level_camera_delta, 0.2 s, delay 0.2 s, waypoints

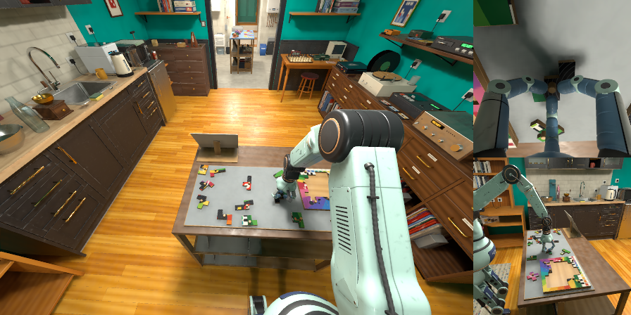R 235 730 431, -1 100 0, -82 0 58, 18, tips 0 -16 132, 15 9 132, -15 8 133. Base. Camera 1563, 0 72 70, 100 0 0

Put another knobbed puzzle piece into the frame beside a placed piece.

R500510500500500500487t500504500i496498500m508496500 B500500500
